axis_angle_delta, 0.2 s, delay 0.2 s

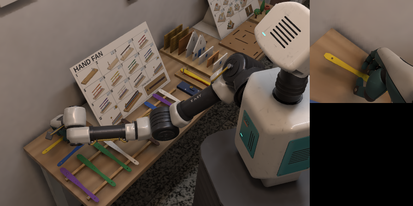R 605 -435 785, 1 -2 -100, 56 -83 3, 11, tips 17 28 107, 17 65 108, 6 43 74, -10 40 66, -21 39 59. Base. Camera 460 490 1866, -17 -68 -72, -97 25 0

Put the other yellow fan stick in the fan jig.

position: 0.1 -0.2 -0.9; rotation: -0.22 0.48 0.85 0.2; gripper: 1.1; thumb: 0.0 -0.1 0.0; index: 0.0 0.0 0.0; middle: 0.0 0.0 0.0; ring: 0.0 0.0 0.0; little: 0.0 0.0 0.0
base: 0.0 0.0 0.0
